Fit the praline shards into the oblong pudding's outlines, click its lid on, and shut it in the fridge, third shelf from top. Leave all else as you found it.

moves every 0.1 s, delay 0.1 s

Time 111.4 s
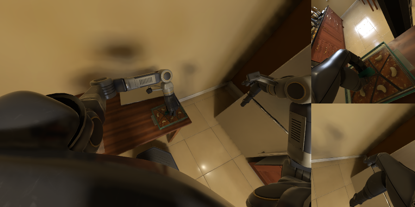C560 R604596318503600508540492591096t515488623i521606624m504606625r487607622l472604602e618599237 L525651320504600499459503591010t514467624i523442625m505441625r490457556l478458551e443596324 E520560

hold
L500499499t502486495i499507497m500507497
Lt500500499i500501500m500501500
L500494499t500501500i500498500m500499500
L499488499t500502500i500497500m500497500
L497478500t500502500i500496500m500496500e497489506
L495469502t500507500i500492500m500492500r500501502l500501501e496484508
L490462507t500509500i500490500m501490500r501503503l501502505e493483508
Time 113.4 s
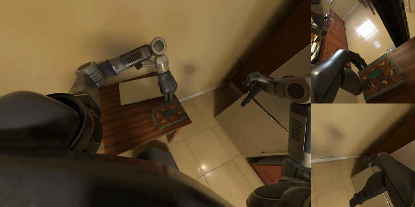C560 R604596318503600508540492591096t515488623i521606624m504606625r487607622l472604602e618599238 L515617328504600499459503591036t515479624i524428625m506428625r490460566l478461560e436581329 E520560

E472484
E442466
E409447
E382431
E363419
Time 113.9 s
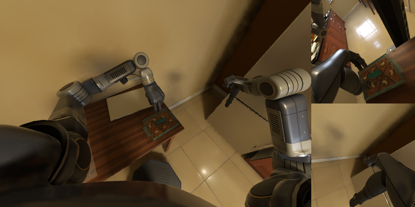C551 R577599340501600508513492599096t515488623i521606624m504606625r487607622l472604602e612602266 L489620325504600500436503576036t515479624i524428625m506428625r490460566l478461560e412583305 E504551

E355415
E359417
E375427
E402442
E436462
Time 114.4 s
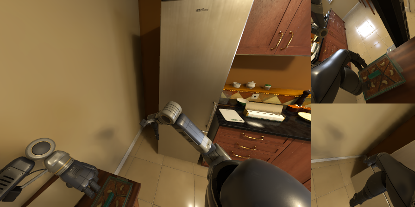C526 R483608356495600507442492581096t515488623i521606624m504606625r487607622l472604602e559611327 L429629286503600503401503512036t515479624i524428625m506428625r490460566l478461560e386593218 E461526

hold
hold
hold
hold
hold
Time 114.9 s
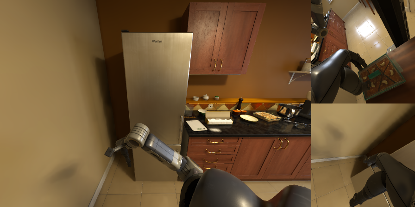C520 R462611351494600506430492571096t515488623i521606624m504606625r487607622l472604602e542613334 L420632272503600503400503495036t515479624i524428625m506428625r490460566l478461560e389595199 E452520

hold
R501499499 Lt500501500i500498500m500498500
R505499501501501501500 L498498498500497500500t500509500i500490500m500490500
R511499503501501503500 L496497496500492500500t500518500i500482500m500482500
R520500506502502504500 L493495494500486500500t500524500i500477500m500476500
R529499510503503505500 L489493492500480500500t500525499i500478499m500475500e500499476
R537499514503504507500 L485492490500475500500
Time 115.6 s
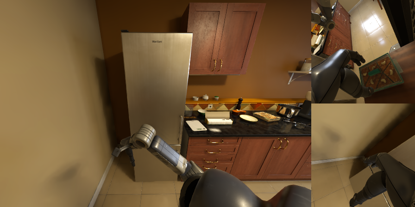C520 R470611354489599509433485573096t515488623i521606624m504606625r487607622l472604602e549618328 L416630270502600503403503475087t515504624i524403626m506402626r490460566l478461560e389596191 E452520

R543499517504504509500 L483491489500471499500i500493499
R546499518504504509500e526523459 L483490489499469499500i500496499
R545500518504505509500e519520461 L482490490499469500500
R539500515504504508500e510517466 L482490490500470500500
R531500512503503506500e505512475 L482490489500470500500
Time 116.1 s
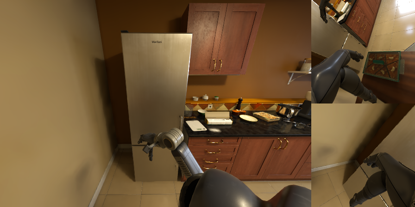C520 R492610365473595518443469576096t515488623i521606624m504606625r487607622l472604602e561631308 L406625265501600503433503426096t515512623i524394624m506394625r490460566l478461560e393597174 E452520

R521500509502502504500 L482490489499470500500
R514500505501502502500 L483491490499470500500e507493476
R507499502501501501500 L483490490499469500500e507491478
L483490489499469499500e507492480
R501500499 L482490489500469499500e506490484
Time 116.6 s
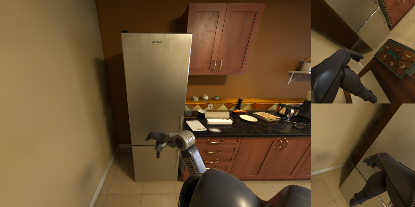C520 R499610368469593521446465576096t515488623i521606624m504606625r487607622l472604602e561633303 L396619260500600502486502401096t515512623i524394624m506394625r490460566l478461560e397593160 E452520

L482491490500470500500
L483490490499470500500
L483490490499469500500
L483490489499469500500
L483490490500470500500e497484499
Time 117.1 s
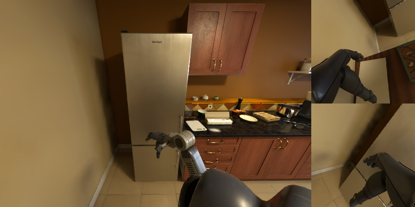C520 R499611368469593521446465577096t515488623i521606624m504606625r487607622l472604602e561633303 L385614254500600501544501410096t515512623i524394624m506394625r490460566l478461560e398587155 E452520

L485491491500473500500e496484501
L488493492499477499500e494487505
L492495495499484499500e495491504
L495496497500490500500
L498498498
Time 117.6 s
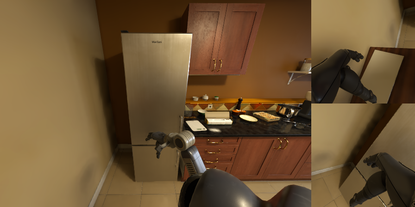C520 R499611368469593521446465576096t515488623i521606624m504606625r487607622l472604602e561633302 L379611251500600500574500433096t515512623i524394624m506394625r490460566l478461560e397582156 E452520

hold
hold
R501502499e501502504 L501502499e499502501
R501508499e501509504 L501509499e499509501
R501516499e501516502 L501516499e499517501
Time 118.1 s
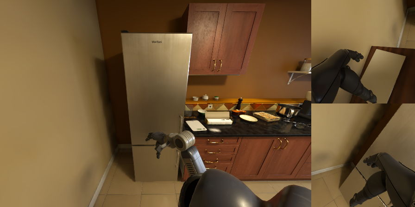C520 R499611368469593521446465577096t515488623i521606624m504606625r487607622l472604602e561633303 L379611251500600500575500433096t515512623i524394624m506394625r490460566l478461560e396581157 E452520

R500520500e500520501 L501520499e500521501
R500520500e500520502 L501520499e499520501
R501515499e500515502 L501515499e499515501
L501506499e500507500
hold
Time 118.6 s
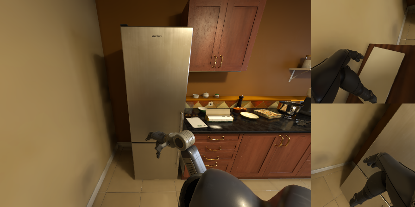C520 R499610368469593521446465577096t515488623i521606624m504606625r487607622l472604602e562633303 L379611250500600500575500433096t515512623i524394624m506394625r490460566l478461560e397581156 E452520

R501500499
hold
hold
hold
B501496498
B503489495
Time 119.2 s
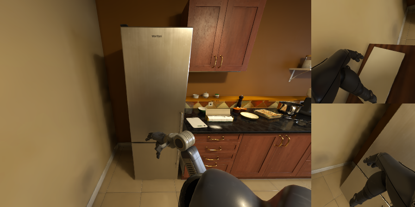C520 R499611368469593521446465577096t515488623i521606624m504606625r487607622l472604602e562633303 L379611250500600500575500433096t515512623i524394624m506394625r490460566l478461560e397581157 E452520

B506480491
B509472486
B511464482
B513458480
B514452477
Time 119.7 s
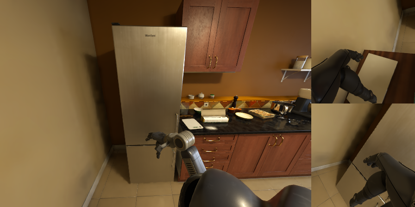C520 R499611369470593521446465577096t515488623i521606624m504606625r487607622l472604602e563633305 L379611251500600500575500433096t515512623i524394624m506394625r490460566l478461560e397581161 E452520

B516446474
B517442472
L502499501 B518439470
B518436469
B518435469
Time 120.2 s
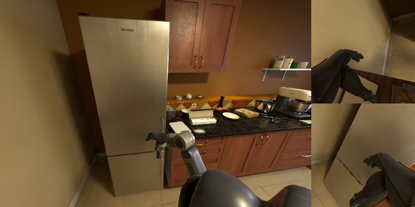C520 R499611368470593521446465577096t515488623i521606624m504606625r487607622l472604602e564633305 L379611251500600500575500433096t515512623i524394624m506394625r490460566l478461560e398581162 E452520

B518435469
B518436469
B518438469
B517441471
B516446474
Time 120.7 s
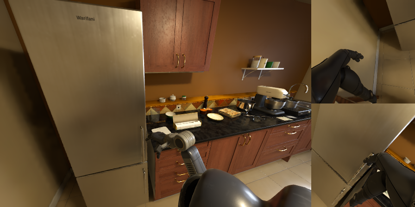C520 R499611368469593521446465577096t515488623i521606624m504606625r487607622l472604602e563633304 L379611250500600500575500433096t515512623i524394624m506394625r490460566l478461560e397581160 E452520

B515451476
B513457479
B511463482
B509471486
B506479489
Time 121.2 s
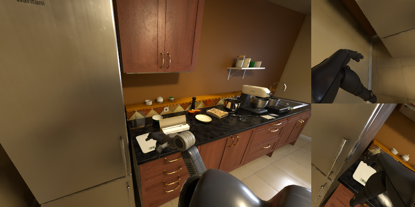C520 R499611368469593521446465577096t515488623i521606624m504606625r487607622l472604602e562633302 L379611250500600500575500433096t515512623i524394624m506394625r490460566l478461560e396581157 E452520

B504487494
hold
hold
hold
hold
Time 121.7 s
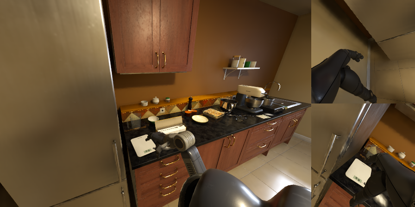C520 R499611368469593521446465576096t515488623i521606624m504606625r487607622l472604602e561633302 L379611250500600500575500433096t515512623i524394624m506394625r490460566l478461560e397581156 E452520

hold
hold
E509501
E533503
E565507
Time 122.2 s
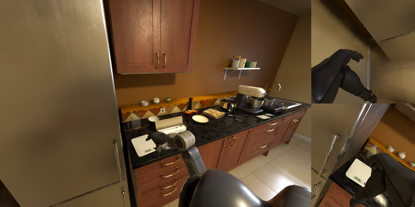C520 R502611368470593522448465578096t515488623i521606624m504606625r487607622l472604602e563633301 L379611253500600500573500432096t515512623i524394624m506394625r490460566l478461560e395581159 E453520

E594509
E607510
E599510
E572507
hold
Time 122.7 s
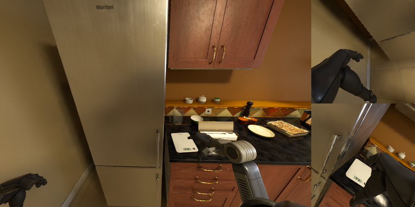C523 R569610353484593533491465593096t515488623i521606624m504606625r487607622l472604602e591632264 L407610309500600500532500405096t515512623i524394624m506394625r490460566l478461560e376580218 E481523

hold
hold
hold
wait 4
Li499500500r500501505l501501501
Li498500500m499500500r499499525l502503513
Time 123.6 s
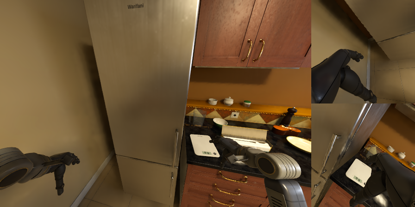C524 R580610346487593535499465594096t515488623i521606624m504606625r487607622l472604602e594632256 L415610318500600500523500403096t515512623i524394624m506394625r490460566l478461560e376580230 E487523

Li498500500m498500500r497474550l499491538
Li498500500r497446549l493459546
Lr498437528l491435527
Lr500464507l494447505
Lr501483498l499472494
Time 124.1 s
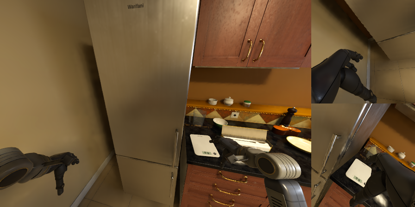C524 R580610346487593535499465594096t515488623i521606624m504606625r487607622l472604602e594632256 L415610318500600500523500403096t515512623i521394624m504394625r487405624l472412608e376580230 E487523

Lr500492498l501491496
hold
L502498503501500500500l500498499
L505495509504499499500
L508492515506499497500e503508513
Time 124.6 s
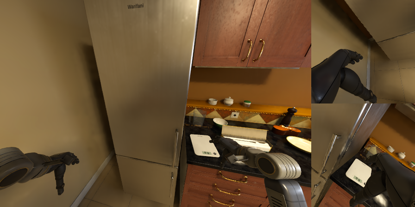C524 R580610346487593535499465594096t515488623i521606624m504606625r487607622l472604602e594632256 L415609319500600501523501403096t515512623i521394624m504394625r487393621l472396602e376580232 E487523

L511490521508499496500e504511517
L515487527510498495500e506514523
L518484531511497494500e509516529
L522482535513497492500e512518531
L526481537514497490500e515521532
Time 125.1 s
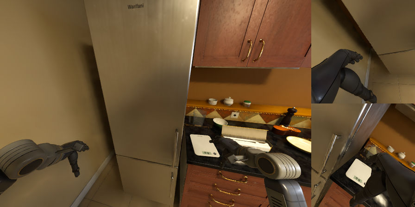C524 R580610346487593535499465594096t515488623i521606624m504606625r487607622l472604602e594632256 L423602334510598519528516405096t515512623i521394624m504394625r487393621l472396602e380588245 E487523

L530480538514496489500e519522535
L533480538514496487500e524523537
L535481537513495485500e529526536
L537484535512495484500e534527534
L539489533511495483500e538527530
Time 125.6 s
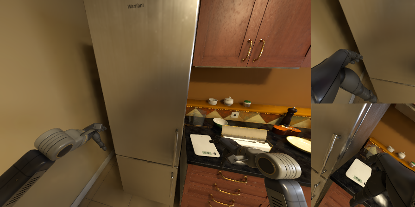C524 R580610346487593535499465594096t515488623i521606624m504606625r487607622l472604602e594632256 L442591357530585544541530414096t515512623i521394624m504394625r487393621l472396602e394601265 E487523

L540494530509494482500e542528527
L542500527508494482500e545527523
L544506523506495483500e547527517
L544513519504495484500e548526512
L544520514502495486500e547524506
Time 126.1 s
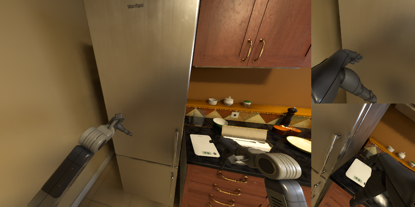C524 R580610346487593535499465594096t515488623i521606624m504606625r487607622l472604602e594632256 L466590374550564559559525423096t515512623i521394624m504394625r487393621l472396602e419615277 E487523

L545525509501495487500e546523501
L545529505500495488500e544521496
L544533500499496490500e541519492
L543535495498497492500e536518488
L540536492498498493500e532516486
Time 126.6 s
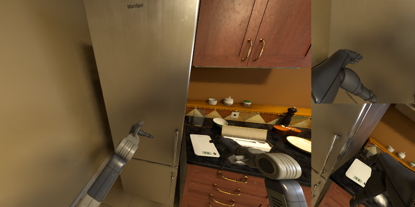C524 R580610346487593535499465594096t515488623i521606624m504606625r487607622l472604602e594632256 L492606378558552563569510429096t515512623i521394624m504394625r487393621l472396602e442627274 E487523

L537536489498498495500e527514485
L534534486498499496500e523512485
L529530485e519510485
L525527485499500499500e515508486
L520523486499500499500e511506489
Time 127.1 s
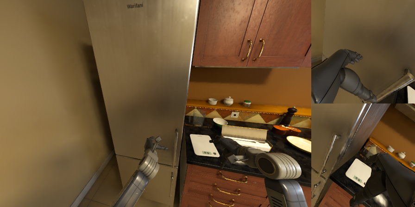C524 R580610346487593535499465594096t515488623i521606624m504606625r487607622l472604602e594632256 L511625372560550562571502430096t515512623i521394624m504394625r487393621l472396602e454633265 E487523

L515518489499500499500e508505491
L511513491e506503493
L506508494e503502496
L502502497500501500500e501500499
hold
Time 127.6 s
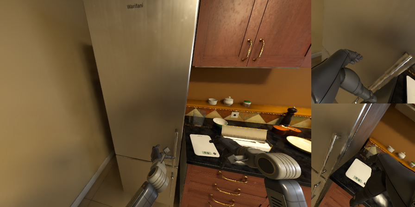C524 R580610346487593535499465594096t515488623i521606624m504606625r487607622l472604602e594632256 L518633368561550562571500430096t515512623i521394624m504394625r487393621l472396602e457635262 E487523

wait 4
L499499498
hold
hold
L500499500t500499500i500503501m500501500r500502500l500501501
L502499502t500491501i500514501m500510500r500511500l500507504
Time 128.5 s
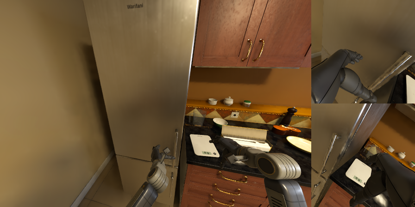C524 R580610346487593535499465594096t515488623i521606624m504606625r487607622l472604602e594632256 L518634368561550561571500429096t515512623i521395624m504394625r487394621l472396602e457635262 E487523

L505499505t500487501i500516501m500512500r500512500l500508504
L507499507t500485501i500512500m500512500r500512500l501508504
L508499508t500487500i500512500m500512500r500512500l501508503
L509499508t500488500i500512500m500512500r500512500l500508503
L509499508t500494500i500505500m500512500r500512500l500509502
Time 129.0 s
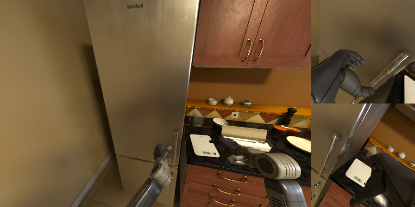C524 R580610346487593535499465594096t515488623i521606624m504606625r487607622l472604602e594632256 L523634372561550561571500429061t515492624i521418625m504413625r487414621l473409608e460632266 E487523

L509499509t500495500i500504500m500505500r500505500l500507501
L509499509t500496500m500505500r500504500l500505500
L509499508l500504500
L509499508i500502500m500501500l500503500
L509499508t500490499i500506499m500503499
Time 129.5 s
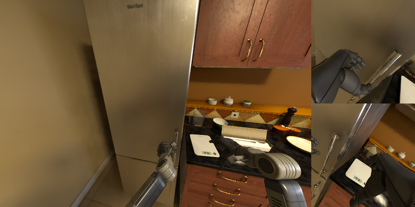C524 R580610346487593535499465594096t515488623i521606624m504606625r487607622l472604602e593632256 L528634378561550561571500429049t515486624i521422625m504421625r487421621l472418609e464628271 E487523

L509498508t500497500i500502500m500501500
L508499509500499500500t500501500i500498500
L509499509m500499500
L510499509i500498500
L511499510
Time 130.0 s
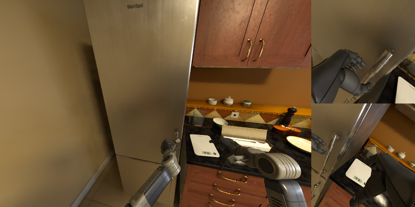C524 R580610346487593535499465594096t515488623i521606624m504606625r487607622l472604602e593632256 L534634384561550562571500430047t515484624i521422625m504422625r487421621l472419609e469622276 E487523

L512499510
L511499511
L510499510
L508498507
L505499504
